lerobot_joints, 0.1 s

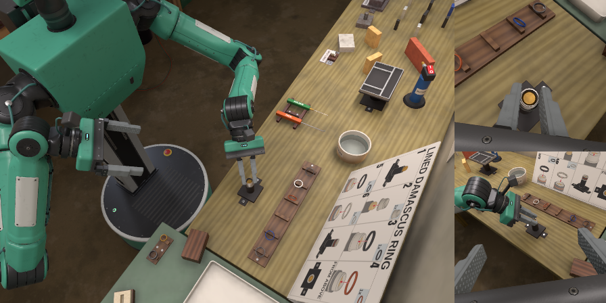R joints 50 41 -11 141 -104 92 23, 462 -164 332, 58 62 -52, 74 -68 1, 110. L joints 47 28 -52 108 -133 69 12, 631 22 74, 48 -52 -71, -75 -67 -1, 21. Torso joints 626. Camera 938 -356 939, -40 40 -82, 81 58 -11
{"right_j1.pos": 49.6, "right_j2.pos": 41.5, "right_j3.pos": -11.2, "right_j4.pos": 141.2, "right_j5.pos": -104.1, "right_j6.pos": 91.6, "right_j7.pos": 22.9, "right_grip.pos": 100, "left_j1.pos": 47.4, "left_j2.pos": 28.0, "left_j3.pos": -51.6, "left_j4.pos": 108.2, "left_j5.pos": -132.9, "left_j6.pos": 68.5, "left_j7.pos": 11.9, "left_grip.pos": 19, "t1.pos": 626.2}

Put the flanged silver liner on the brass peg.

{"right_j1.pos": 49.6, "right_j2.pos": 41.5, "right_j3.pos": -11.2, "right_j4.pos": 141.2, "right_j5.pos": -104.1, "right_j6.pos": 91.6, "right_j7.pos": 22.9, "right_grip.pos": 100, "left_j1.pos": 47.2, "left_j2.pos": 27.9, "left_j3.pos": -51.7, "left_j4.pos": 108.0, "left_j5.pos": -133.1, "left_j6.pos": 68.3, "left_j7.pos": 11.8, "left_grip.pos": 14, "t1.pos": 626.2}
